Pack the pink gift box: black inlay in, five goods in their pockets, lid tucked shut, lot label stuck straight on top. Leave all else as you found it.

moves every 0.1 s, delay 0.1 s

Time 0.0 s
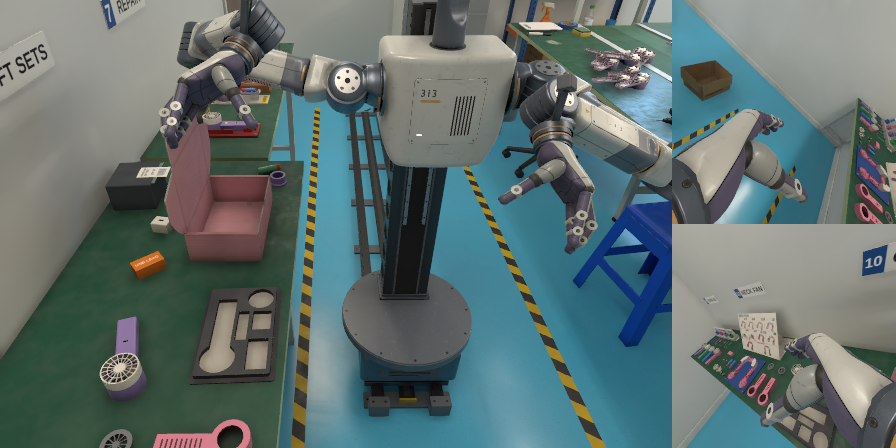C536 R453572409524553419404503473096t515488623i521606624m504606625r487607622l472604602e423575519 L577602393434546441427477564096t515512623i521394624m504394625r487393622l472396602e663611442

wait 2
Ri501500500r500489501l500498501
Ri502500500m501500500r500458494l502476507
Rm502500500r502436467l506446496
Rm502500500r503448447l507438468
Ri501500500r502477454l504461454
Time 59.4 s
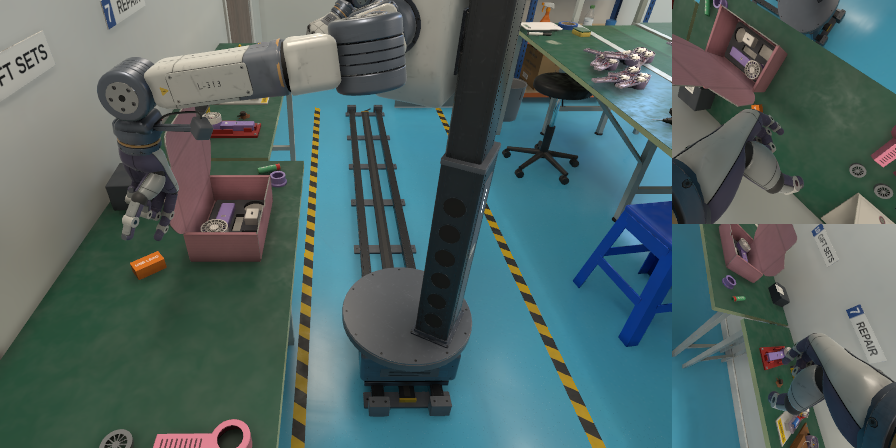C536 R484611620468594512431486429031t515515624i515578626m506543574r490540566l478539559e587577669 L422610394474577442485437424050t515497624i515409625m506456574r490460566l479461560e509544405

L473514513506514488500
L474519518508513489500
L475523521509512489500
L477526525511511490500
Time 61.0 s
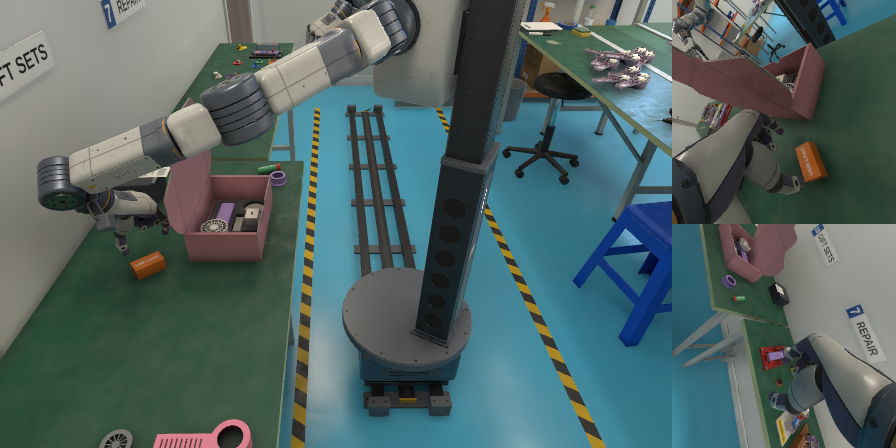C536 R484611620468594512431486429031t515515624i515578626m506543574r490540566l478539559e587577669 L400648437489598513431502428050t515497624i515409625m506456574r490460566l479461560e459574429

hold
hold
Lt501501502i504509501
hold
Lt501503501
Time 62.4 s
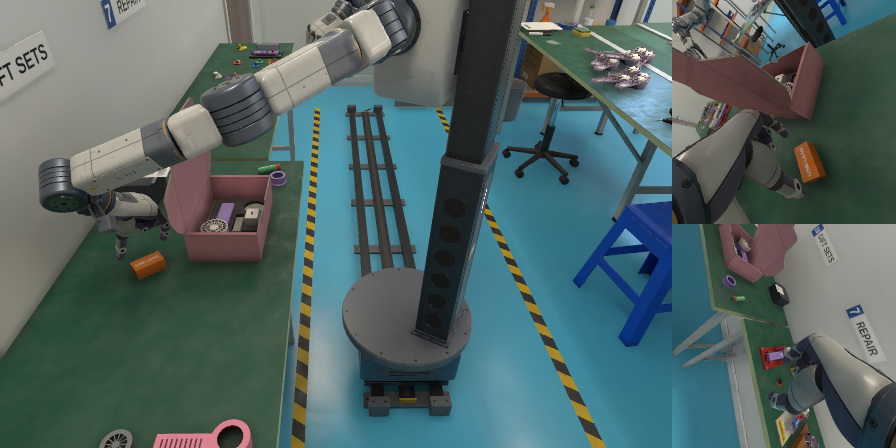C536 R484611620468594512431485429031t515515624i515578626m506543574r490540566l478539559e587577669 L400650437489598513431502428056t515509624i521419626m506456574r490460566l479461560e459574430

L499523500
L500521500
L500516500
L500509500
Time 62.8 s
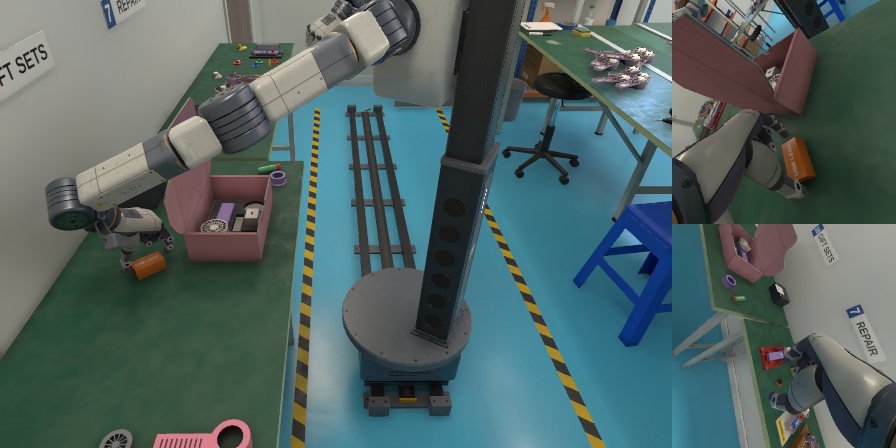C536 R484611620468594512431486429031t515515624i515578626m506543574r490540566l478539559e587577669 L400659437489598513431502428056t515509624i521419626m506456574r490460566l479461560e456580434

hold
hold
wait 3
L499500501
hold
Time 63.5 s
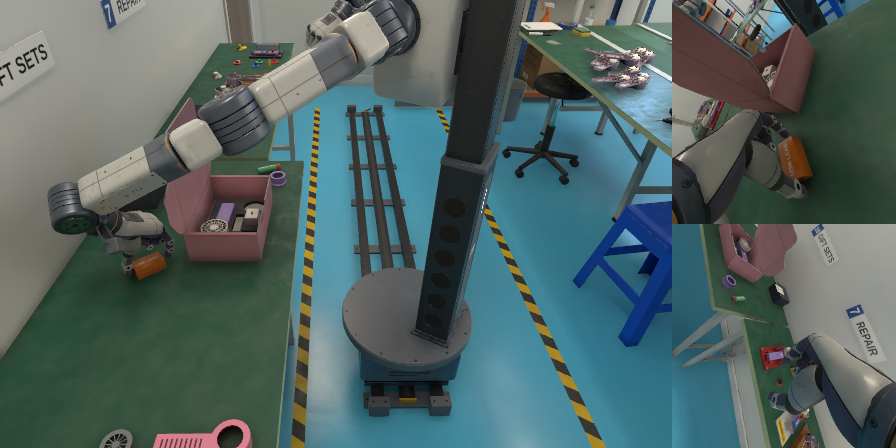C536 R484611620468594512431485429031t515515624i515578626m506543574r490540566l478539559e587577669 L400660437489598513431502428056t515509624i521419626m506456574r490460566l479461560e456581436

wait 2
Lt500497500i501505500
hold
Lt499496500
Lt500496500i500504500
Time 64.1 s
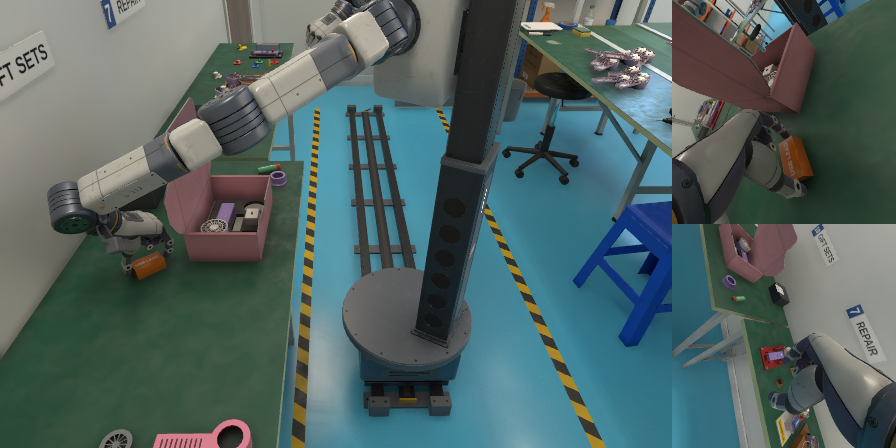C536 R484611620468594512431485429031t515515624i515578626m506543574r490540566l478539559e587577669 L400660437489598513431502428053t515507624i522421626m506456574r490460566l479461560e455581436

Li499504500
Li499504500
Li500504500
Li500504500
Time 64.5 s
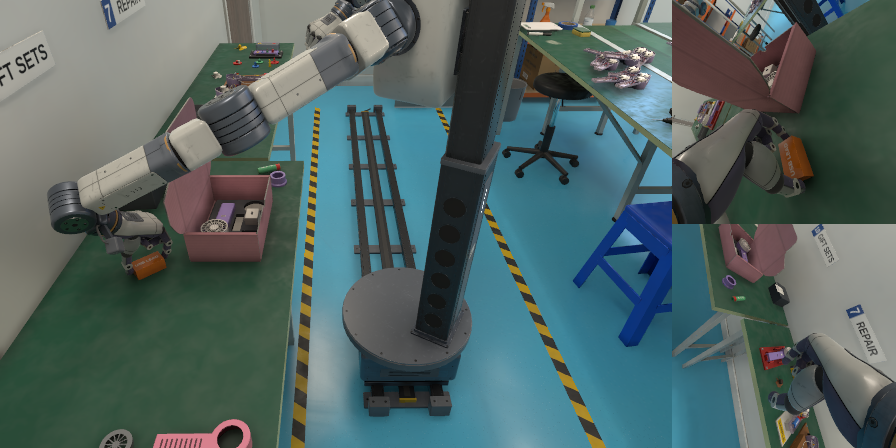C536 R484611620468594512431485429031t515515624i515578626m506543574r490540566l478539559e587577669 L400660437489598513431502428046t515503624i521427626m506456574r490460566l479461560e455581436

Lt500499501i500505499
Lt502498501i500505499
Lt502498501
Lt502496501
Lt501495501
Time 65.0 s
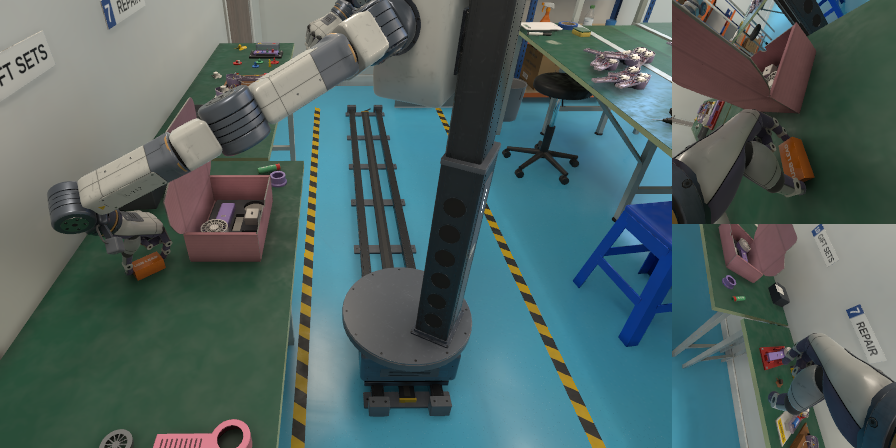C536 R484611620468594512431485429031t515515624i515578626m506543574r490540566l478539559e587577669 L400660437489598513431502428046t515504624i521430626m506456574r490460566l479461560e455581436

L500496500t501494501
L500490500e502490494
L500478498500499501500e505480486
L499465496499497502500e513474478
L499455493497495503500
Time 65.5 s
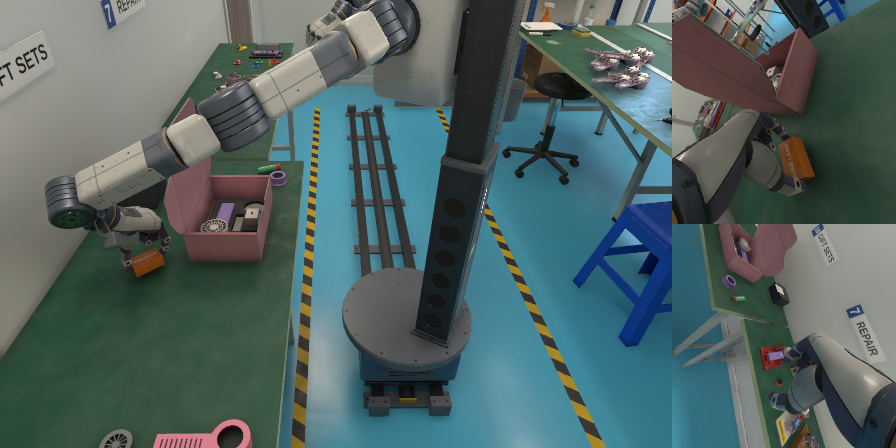C536 R484611620468594512431486429031t515515624i515578626m506543574r490540566l478539559e587577669 L400656437488598513431501428045t516503625i522430626m506456574r490460566l479461560e457577433

L499449490496493504500
L499447489497492504500
L500445489497491504500
L502446489498491504500
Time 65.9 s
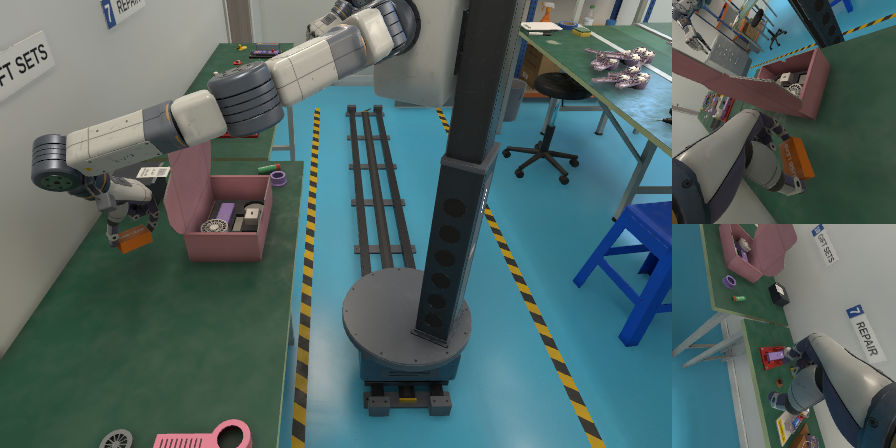C536 R484611620468594512431485429031t515515624i515578626m506543574r490540566l478539559e587577669 L399639433483598508437495423045t516503625i522430626m506456574r490460566l479461560e465566422

L504446489498491504500
L508447490498492503500
L512447490499492503500
L520451492500491503500
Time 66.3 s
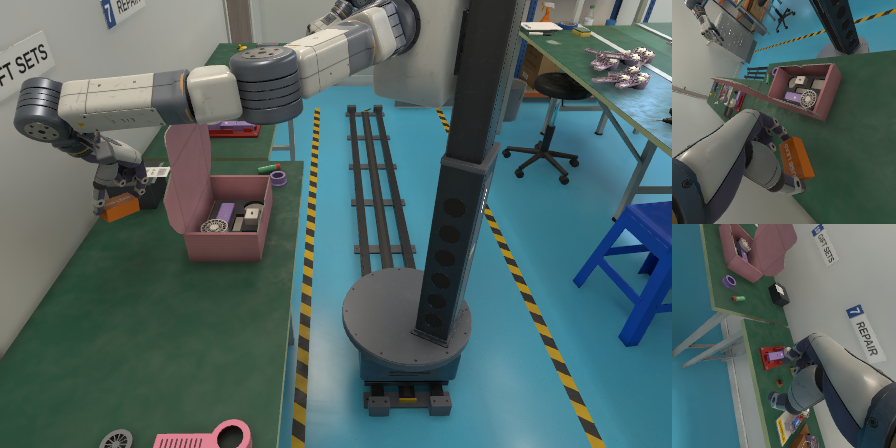C536 R484611620468594512431485429031t515515624i515578626m506543574r490540566l478539559e587577669 L400613428476597501449488415045t516503625i522429626m506456574r490460566l479461560e475558415

L529456495500490502500e541487482
L539469500500490502500e548486482
L546487507501490501500
L549506513502490500500
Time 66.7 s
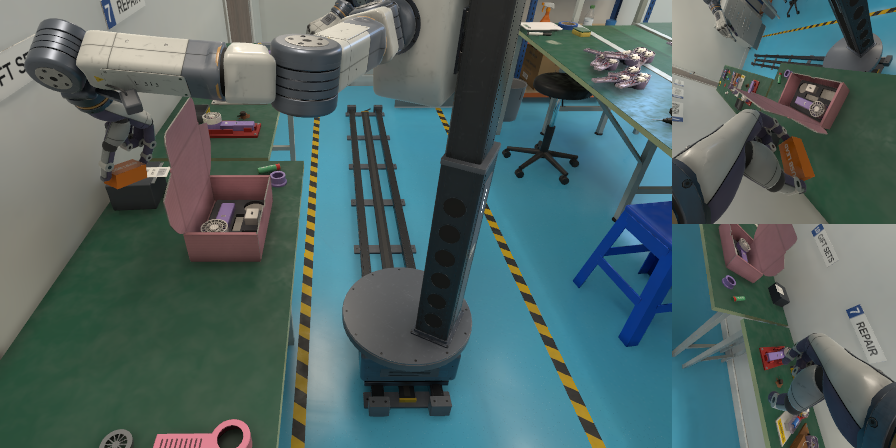C536 R484611620468594512431485429031t515515624i515578626m506543574r490540566l478539559e587576669 L411595426472596497461486409045t516503625i522429626m506456574r490460566l479461560e491552408

L546520519503490500500
L541530521503489500500
L536536523503489499500
L531539524504490499500
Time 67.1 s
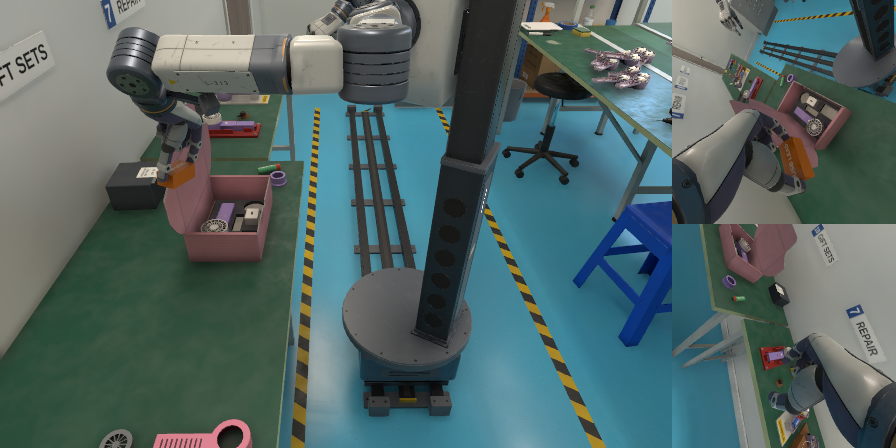C536 R484611620468594512431485429031t515515624i515578626m506543574r490540566l478539559e587577669 L430602433473596495475488404045t516503625i522429626m506456574r490460566l479461560e513547404

L527541525504490498500
L523542526505489498500
L519543528505489497500
L514543530505489497500
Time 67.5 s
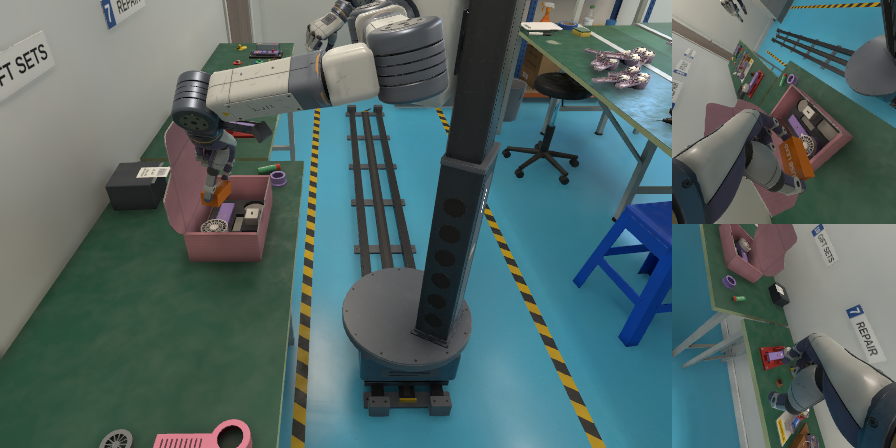C536 R484611620468594512431485429031t515515624i515578626m506543574r490540566l478539559e587577669 L441616442475597495488492401045t516503625i522429626m506456574r490460566l479461560e523546404

L510543531504489496500
L506538528504490496500
L502529522504493497500
L500518514503496499500
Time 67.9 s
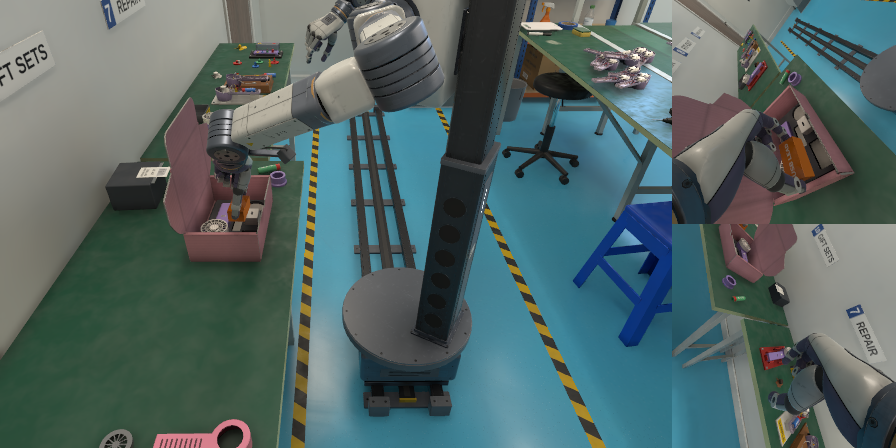C536 R484611620468594512431486429031t515515624i515578626m506543574r490540566l478539559e587577669 L447636455481598499506500400045t516503625i522429626m506456574r490460566l479461560e519548404

L500508506501498500500
L501501501500499500500
hold
hold
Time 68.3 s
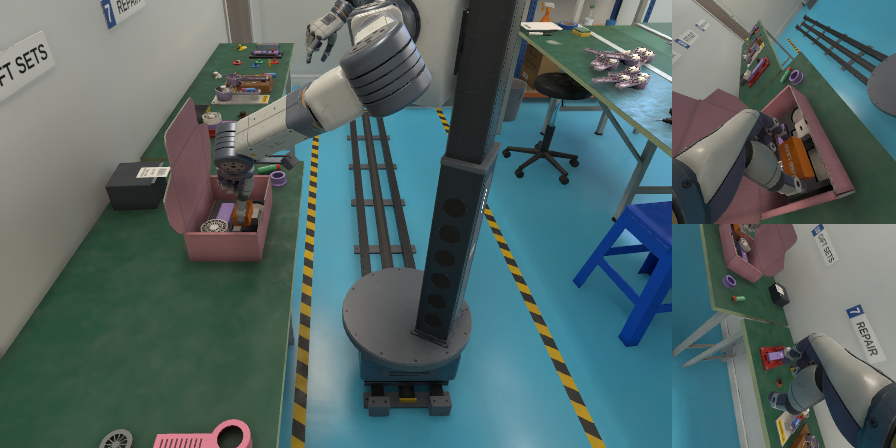C536 R484611620468594512431486429031t515515624i515578626m506543574r490540566l478539559e587577669 L447641459483598500510502400045t516503625i522429626m506456574r490460566l479461560e516549404

L499510501499501501500
L499521501498502501500
L500529501498502501500
L500529500
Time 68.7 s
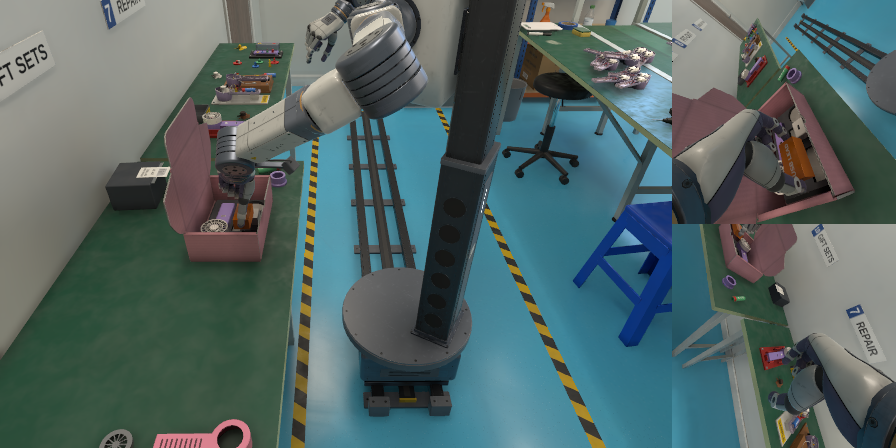C536 R484611620468594512431485429031t515515624i515578626m506543574r490540566l478539559e587577669 L447644459482598499509501400045t516503625i522429626m506456574r490460566l479461560e513550404

L500523500
L500515500
L500510500
L500509501
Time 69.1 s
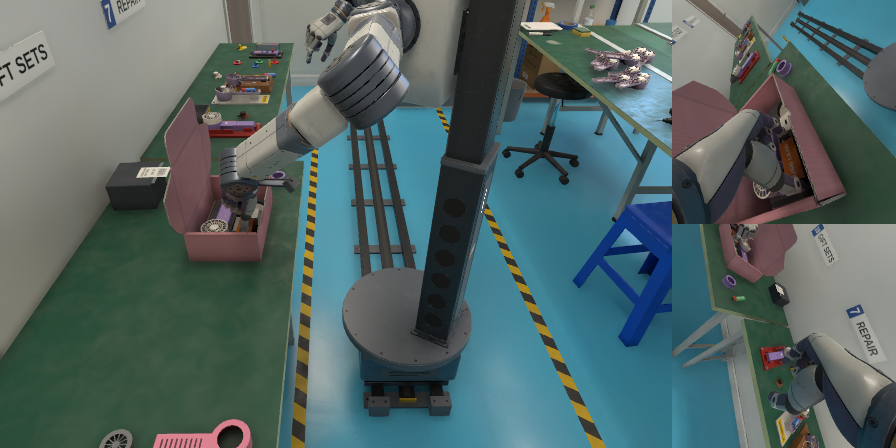C536 R484611620468594512431486429031t515515624i515578626m506543574r490540566l478539559e587577669 L447654459481598498508500400045t516503625i522429626m506456574r490460566l479461560e508554404

L500509500
L500508500
L500505500
hold
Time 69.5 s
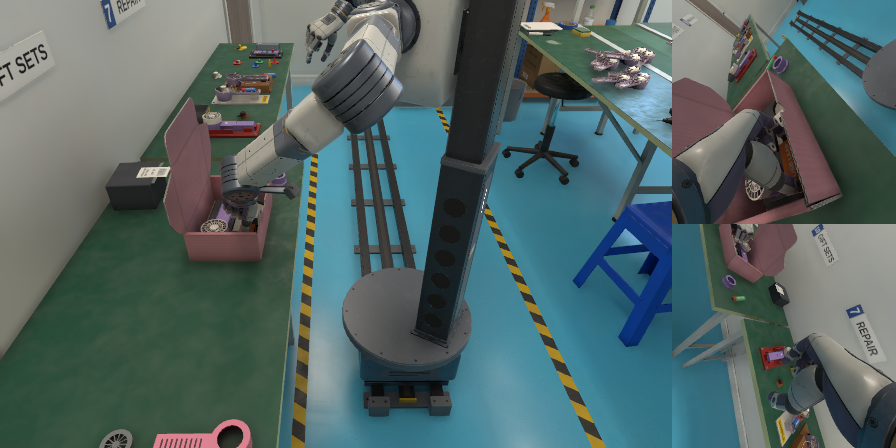C536 R484611620468594512431485429031t515515624i515578626m506543574r490540566l478539559e587577669 L447657459481598498508500400045t516503625i522429626m506456574r490460566l479461560e506555404

hold
hold
Lt500501500i500497500
Lt501499501
Li499497500
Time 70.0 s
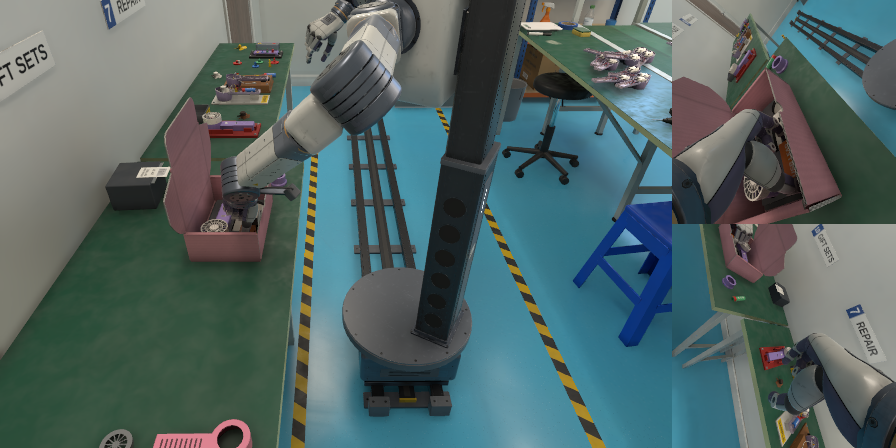C536 R484611620468594512431486429031t515515624i515578626m506543574r490540566l478539559e587577669 L447658459481598498508500400046t516503625i522428626m506456574r490460566l479461560e506556404

Lt501500501i500497500
Lt500502500
Lt499503499
Lt499501499
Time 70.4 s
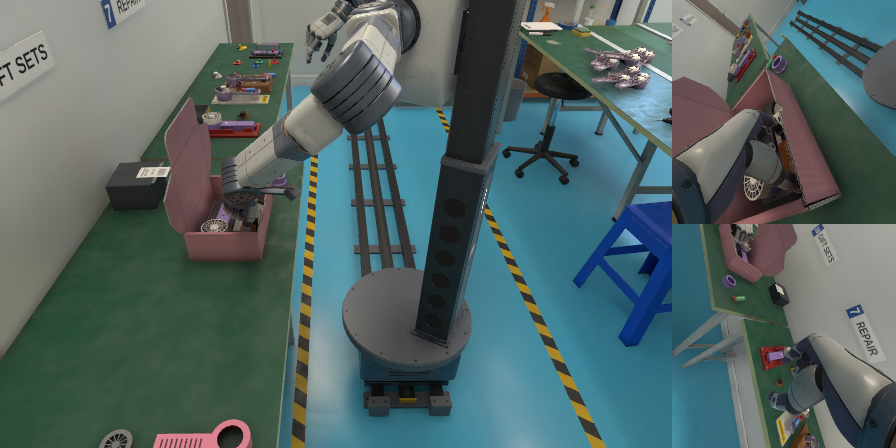C536 R484611620468594512431485429031t515515624i515578626m506543574r490540566l478539559e587577669 L447658459481598498508500400049t517504625i522425626m506456574r490460566l479461560e506556404

Lt499501499
Lt499501500
hold
Lt499501500i499499500
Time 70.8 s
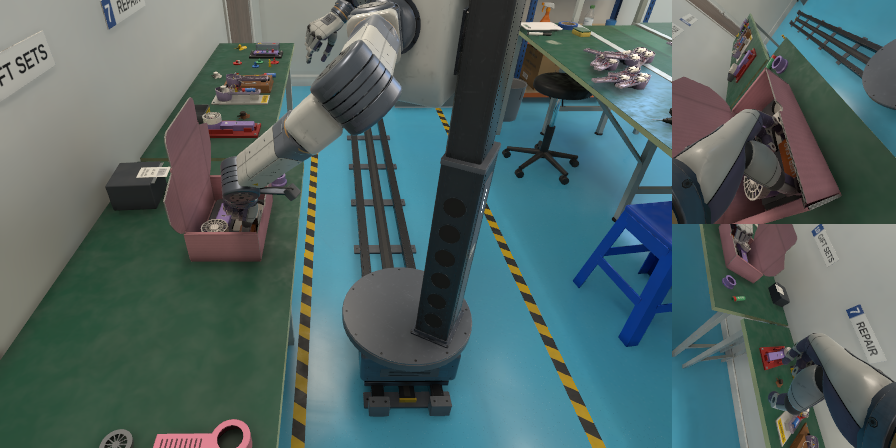C536 R484611620468594512431485429031t515515624i515578626m506543574r490540566l478539559e587577669 L447658459481598498508500400051t516506625i522424626m506456574r490460566l479461560e506556404

hold
hold
L500491500
L500480500
L500467500
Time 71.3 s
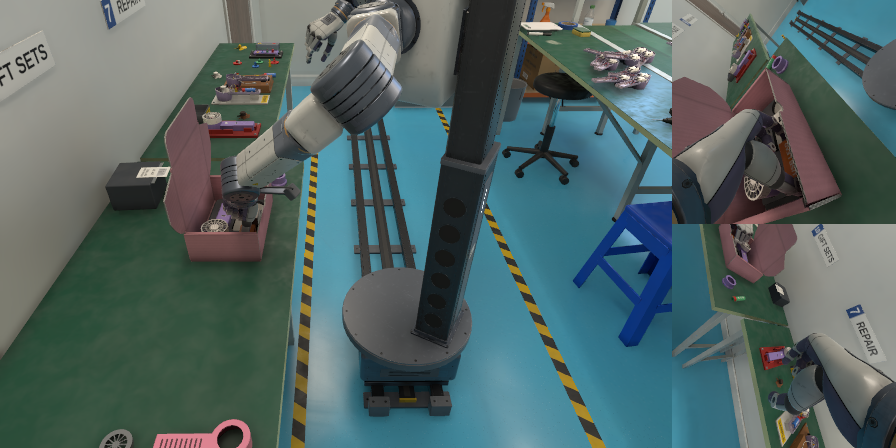C536 R484611620468594512431486429031t515515624i515578626m506543574r490540566l478539559e587577669 L447657459481598498508500400052t515506625i521423626m506456574r490460566l479461560e506555404

L501458502499500500500
L500451507497503501500
L498448514494506502500
L495449520493507503500
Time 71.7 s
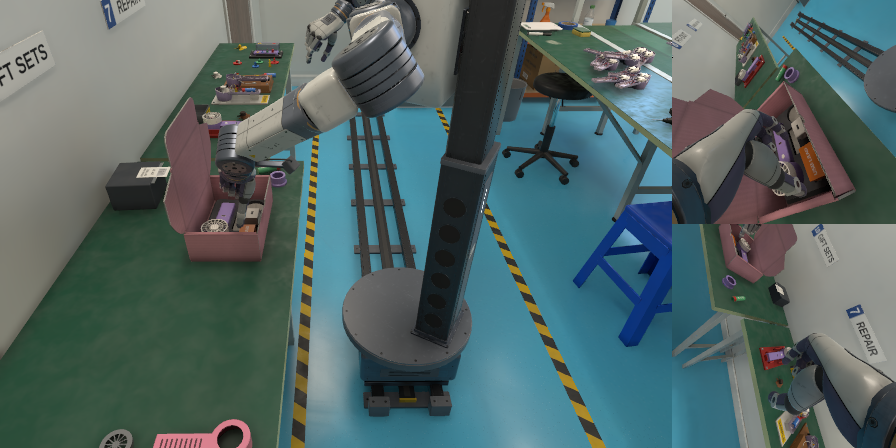C536 R484611620468594512431485429031t515515624i515578626m506543574r490540566l478539559e587577669 L447641460480598497506498400052t515506625i521423626m506456574r490460566l479461560e514548404

L493450525494506503500
L490452527495505503500
L487453528496504504500
L484455530497502504500
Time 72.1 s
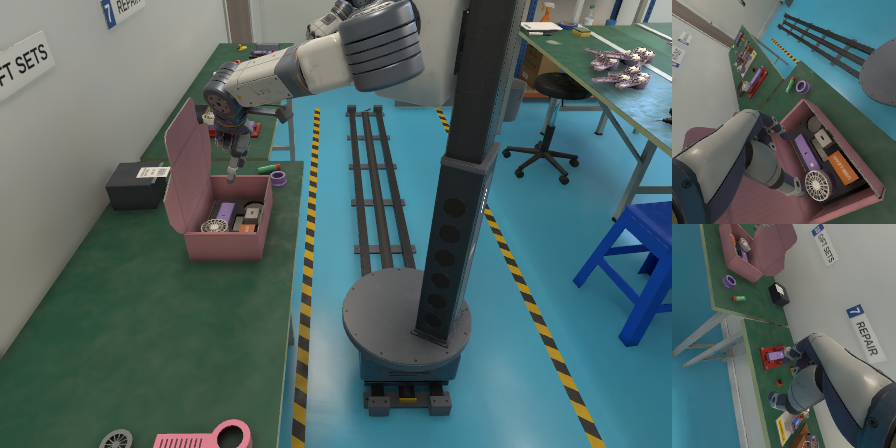C536 R484611620468594512431486429031t515515624i515578626m506543574r490540566l478539559e587577669 L444620470476596490498489401052t515506625i521423626m506456574r490460566l479461560e513542405

L482457531499501504500
L478460533501499504500
L475462534502498504500
L471466535503497503500
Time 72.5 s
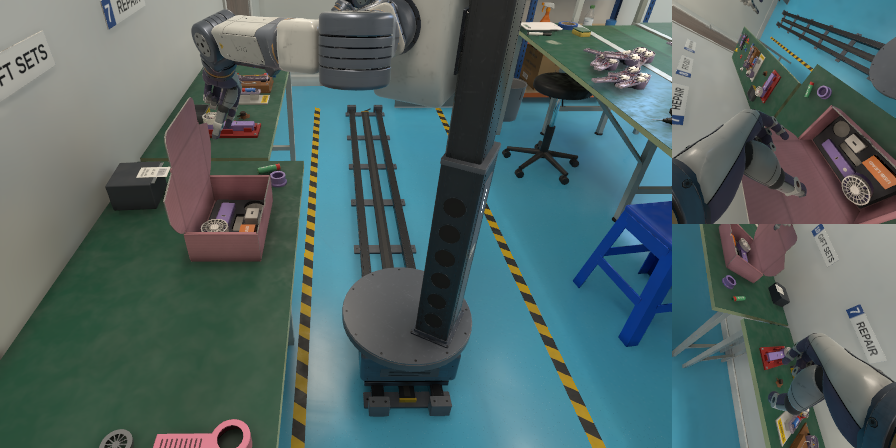C536 R484611620468594512431486429031t515515624i515578626m506543574r490540566l478539559e587577669 L438604480471595488497486401052t515506625i521423626m506456574r490460566l479461560e503544406

L468470534505496503500
L465474534506495503500
L462478534507494503500
L458485532508493502500
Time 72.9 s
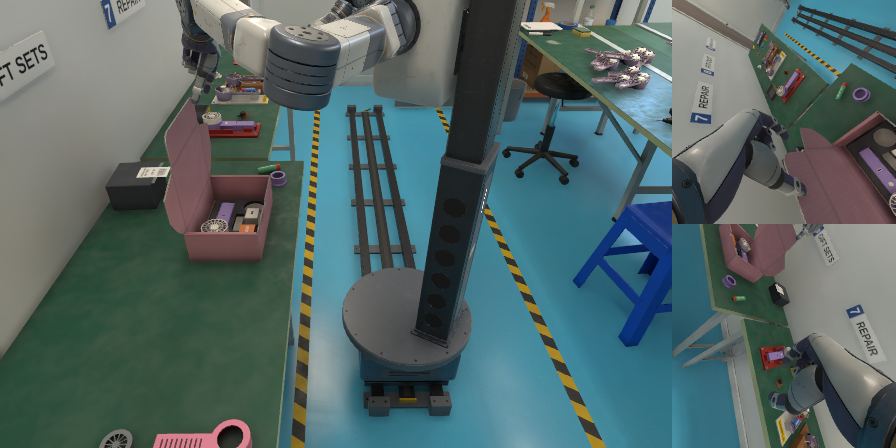C536 R484611620468594512431486429031t515515624i515578626m506543574r490540566l478539559e587577669 L424589497467594492503492400052t515506625i521423626m506456574r490460566l479461560e484551411

L454491529509492501500
L451500524510492500500
L451507518510491500500
L460511510509492500500
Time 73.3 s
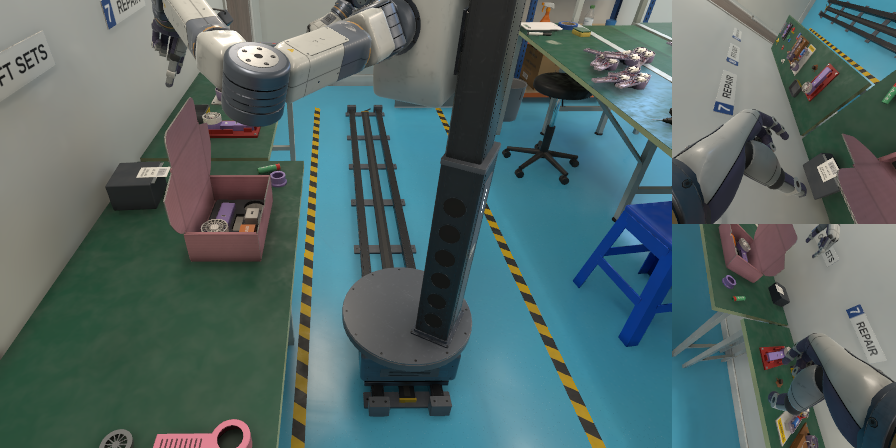C536 R484611620468594512431486429031t515515624i515578626m506543574r490540566l478539559e587577669 L408584508466594499513503401052t515506625i521423626m506456574r490460566l479461560e467561421

L471511504506494500500
L485507500
L495503499501499501500
hold
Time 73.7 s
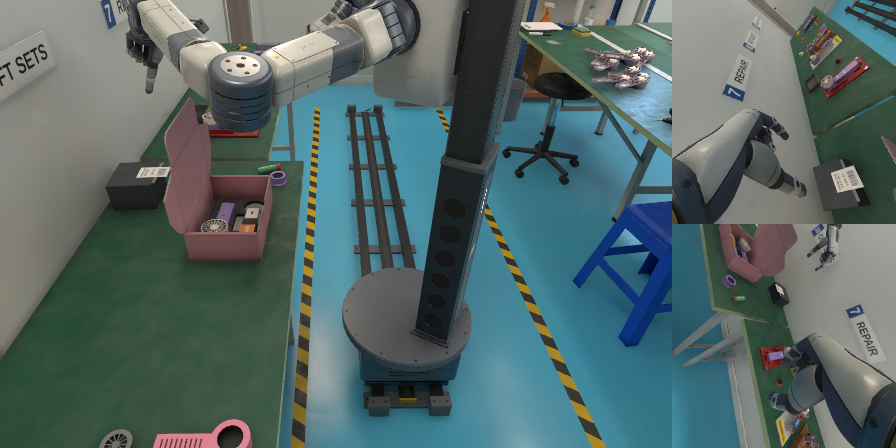C536 R484611620468594512431486429031t515515624i515578626m506543574r490540566l478539559e587577669 L392588512467594506522514404052t515506625i521423626m506456574r490460566l479461560e462565425

hold
hold
hold
hold
R500495500e500495500 L500496500e501492499
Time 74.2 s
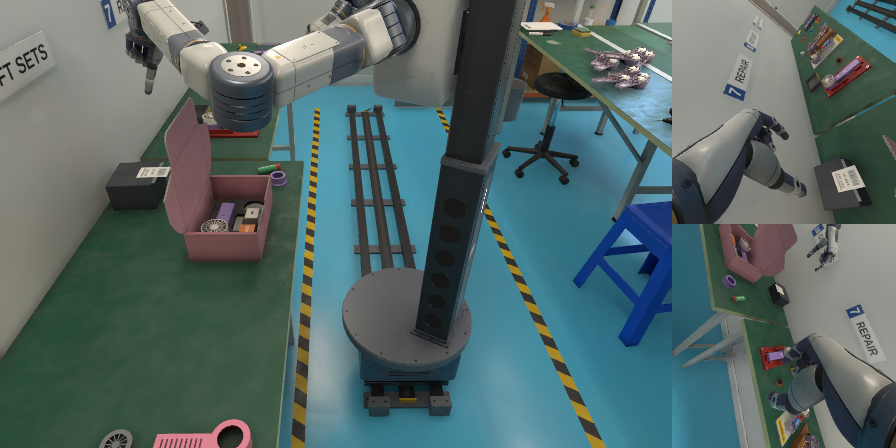C536 R484611620468594512431485429031t515515624i515578626m506543574r490540566l478539559e587577669 L392589512466594506523514404052t515506625i521423626m506456574r490460566l479461560e462565425

R500488500e500488500 L500488500e501484499
R500479500e500480500 L500478500e500478499
R500474500e500477500 L501474500e500478500
R500472500e500475500 L501472500e499477501
